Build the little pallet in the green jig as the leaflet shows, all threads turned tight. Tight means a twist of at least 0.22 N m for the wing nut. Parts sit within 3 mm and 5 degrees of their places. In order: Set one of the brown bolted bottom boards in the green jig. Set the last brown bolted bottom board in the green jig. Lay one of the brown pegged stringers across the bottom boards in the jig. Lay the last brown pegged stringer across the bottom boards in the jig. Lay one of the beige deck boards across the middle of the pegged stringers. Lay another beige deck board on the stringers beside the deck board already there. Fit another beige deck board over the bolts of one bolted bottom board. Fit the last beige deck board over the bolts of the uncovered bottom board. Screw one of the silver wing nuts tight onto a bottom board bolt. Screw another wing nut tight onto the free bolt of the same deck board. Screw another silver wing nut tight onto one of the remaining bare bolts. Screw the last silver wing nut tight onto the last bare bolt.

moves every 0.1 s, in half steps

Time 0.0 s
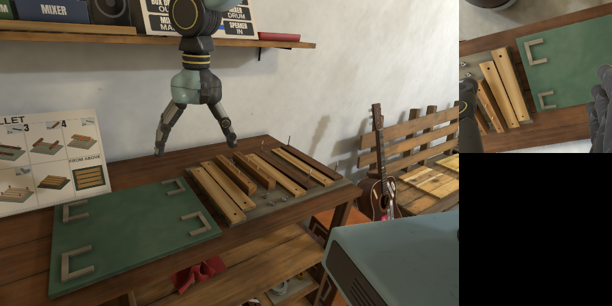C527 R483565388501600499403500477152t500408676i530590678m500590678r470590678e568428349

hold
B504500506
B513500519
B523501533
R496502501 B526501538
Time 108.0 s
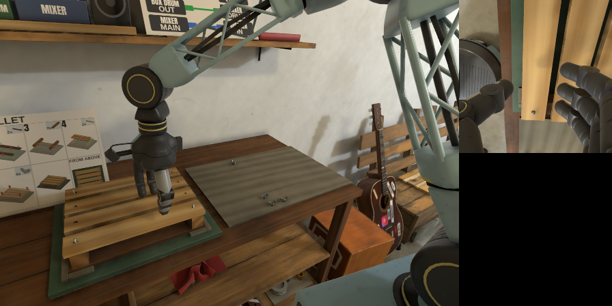C527 R461598375500600500449500586060t500457675i530541678m500541678r470541678e561471360

hold
Rt500499501i500501500r500501500
Rt500492503i500512502m500508502r500512502
Rt500476505i500536502m500524504r500535502
Rt500462503i500564491m500535503r500564491
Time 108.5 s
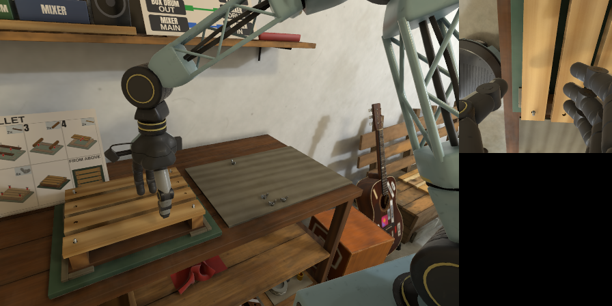C527 R461598375500600500449500586090t500443680i530565681m500556681r470565681e561471360

Rt500459498i500562483m500536499r500562483
Rt500472496i500539484m500528496r500539484
Ri500516490r500517489
Rt500493498i500509493r500509493
Rt500496498i500505496m500502499r500508494
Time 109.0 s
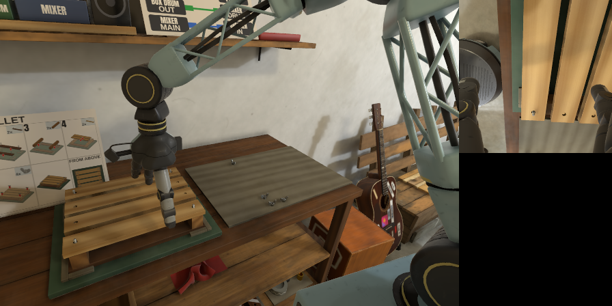C527 R461598375500600500449500586152t500408677i530618663m500590678r470619662e561471360

Rt500500499i500508493m500499500r500507494
R505492502t500505500m500495500
R510486505t500508500m500492500
R518482508t500509499m500490499
R525488510t500510499m500490499
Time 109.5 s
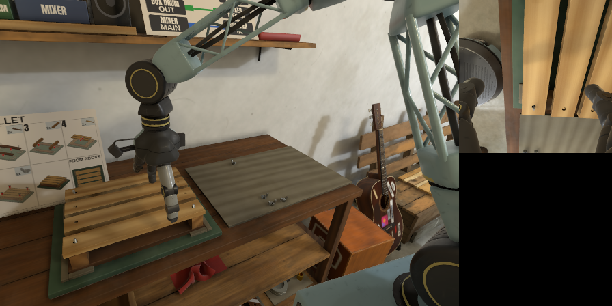C527 R463595377500600500449500586139t500418676i530622659m500580678r470625657e563470359

R536494517t500509499m500490499
R548500521t500507500m500490500
R554504525t500506500m500490500
R558506526t500506500m500489501e537488495
R559506528t500507499m500489500
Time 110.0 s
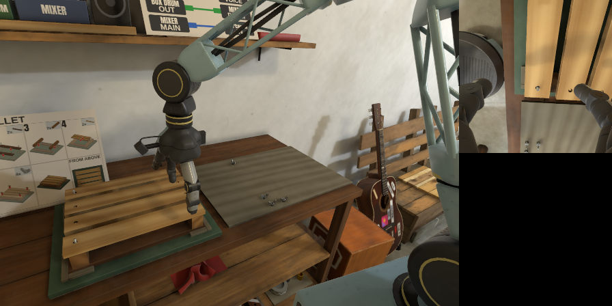C527 R475596382500600500449500586112t500428676i530622659m500564678r470625657e571467357

R561506529t500508499m500489500
R561506529t500508500m500489500
R561508529t500508500m500488500
R561510529t500509500m500488500
R561512529499502498500t500509500m500488500
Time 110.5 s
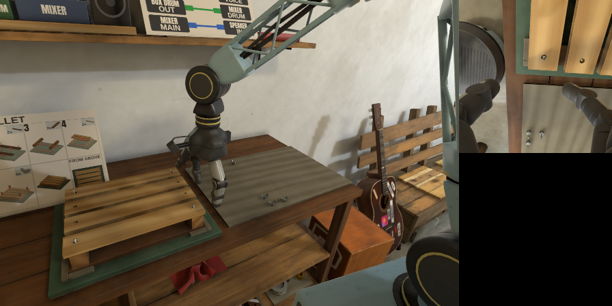C527 R491598389499600500449500586083t500440676i530622659m500546678r470625657e579464353

R561512529t500510500m500489500
R558512532t500509500m500489500
R558512530t500509500m500488500
R558514530t500510500m500488500
R560516531t500511500m500488500
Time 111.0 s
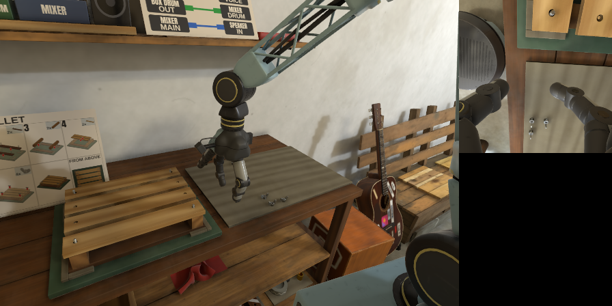C527 R506601397500600499450500586053t500453676i530622659m500529678r470625657e585462351

R558516532t500512500m500489500
R558516532t500512500m500495500
R558518530t500512500m500496500
R558518530502502499500t500512500
R558518532t500512500
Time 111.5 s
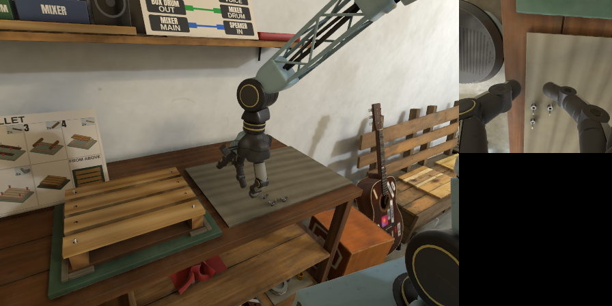C527 R521606405500600500450500587027t500470676i530622659m500520678r470625657e589461350

R557518533t500503499m500495498
R557520533t500511496i500499500m500481492r500497502
R558520532t500502500i500502498m500501500r500499500e519504517
R556520531t500503501r500501499
R557520533t500501502m500510504
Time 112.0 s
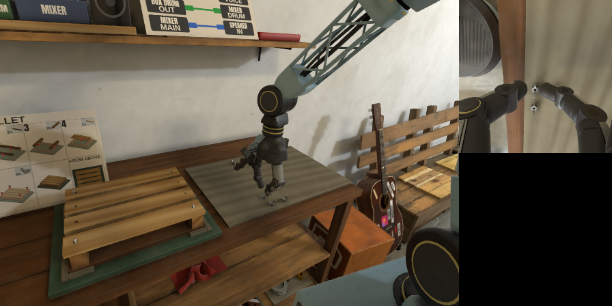C527 R535611413500600500450500587017t500477675i530621660m500517677r470624657e594462353

R556520531t500506498i500503497m500491497r500499501
R557520533t500515494i500499501m500474489r500493506
R556520531t500502500i500504497m500499500r500499500
R554520531t500496502m500512504r500502498
R553518530m500515505
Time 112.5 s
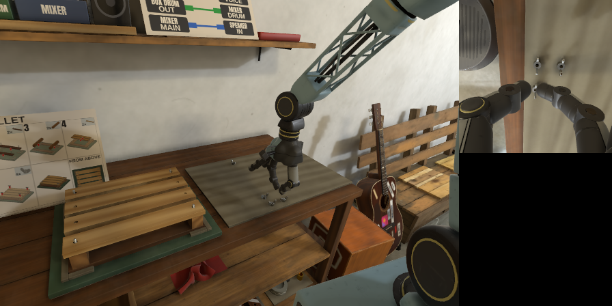C527 R549616421500600500451500587010t500481675i530622659m500514676r470623658e598463357

R548518527499502498500i500503497
R545518524r500501499
R533518520i500503497
R524518513
R513516508
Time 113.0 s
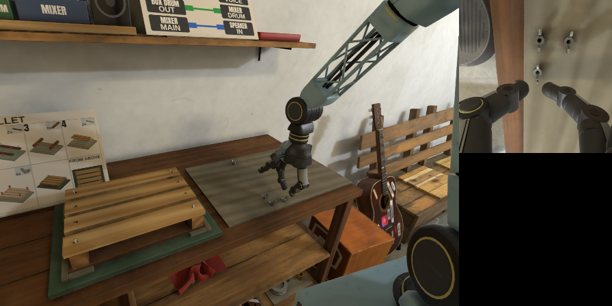C527 R558621426500600499451501587017t500479676i530622659m500519678r470624657e601465362

R508516505
R505510502
hold
hold
hold
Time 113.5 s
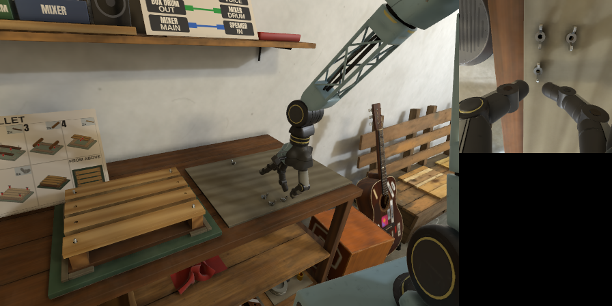C527 R559623427500600500451501587017t500479676i530622659m500519678r470624657e601466364

R497514503t500501500i500503497m500499500
R496526506501498502500t500502499i500502498m500497499r500500501
R496534506t500509497i500499500m500485495r500497503
R499528503t500500501i500503497m500500501r500500501
R499516498t500507498i500502498m500490497r500497503
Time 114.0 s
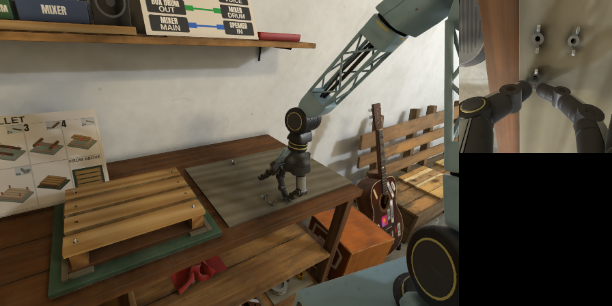C527 R558629428500600500450500587007t500482675i530619662m500513676r470624658e600468370

R500506500t500497502i500503497m500506503r500501499
Ri500503497r500501499
Ri500506494m500507502
Rt500501501m500499501
Rt500505500m500495500
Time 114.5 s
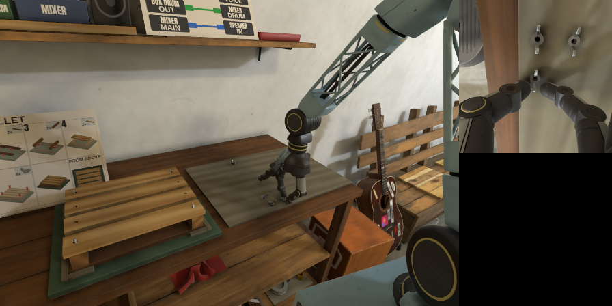C527 R558629428500600500451500587010t500482676i530619662m500515678r470622660e600468370

hold
Rt500506500m500494500
Rt500505500m500495500
Rt500502500m500499500
Rt500511495i500504496m500483492r500501499
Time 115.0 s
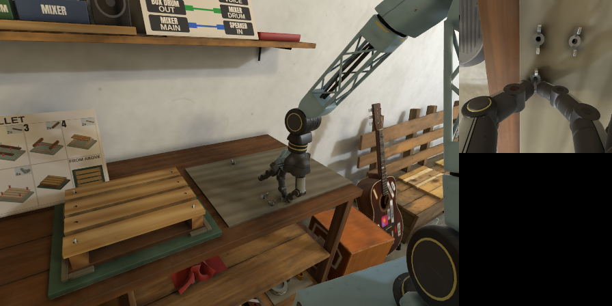C527 R559629428500600500451500587001t500487676i530619662m500511679r470622660e600468370

Rt500522488i500501499m500467480r500498502
R500500500t500530482i500497503m500456469r500494505
R500492500t500528483i500495504r500492506
R498484501t500528484i500494504r500492506
R496472499502498499500i500494504r500494504
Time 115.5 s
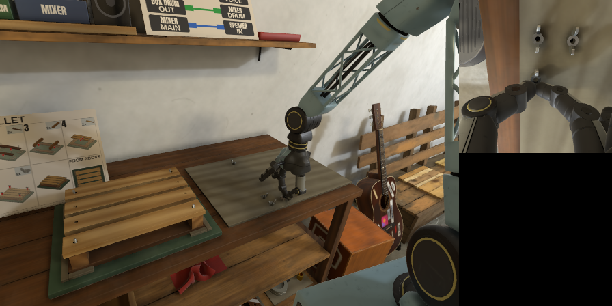C527 R558627428500600500450500587000t500489675i530611668m500509677r470609669e600468369

R486462497502494499500i500495503r500498501
R462450490500482500500i500494504e504486469
R440444486500472500500i500493504r500503498
R424440483500464500500
R417436481500460500500
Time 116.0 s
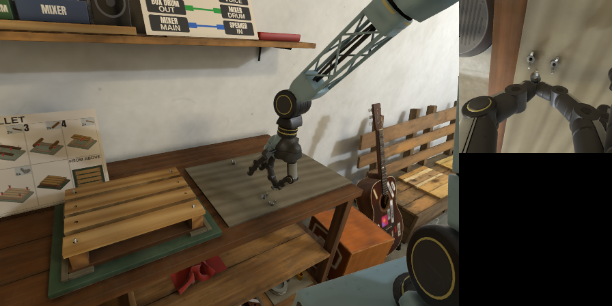C527 R545613425500600501433499574000t500489675i530603673m500509677r470605672e599464361

R410438481501460502500i500496502m500456470r500503498
R405444479501460502500
R397454480501464502500
R391462482499468503500i500497501
R387474481499472503500
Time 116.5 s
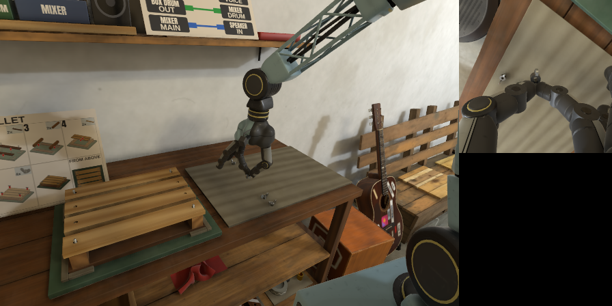C527 R520601420498600501413498549000t500489675i530598675m500509677r470605672e594464359

R385480482501472502500i500497501
R382486481501474502500i500497501e466524546
R383490483499478504500
R385494482499480504500
R383494483501480504500
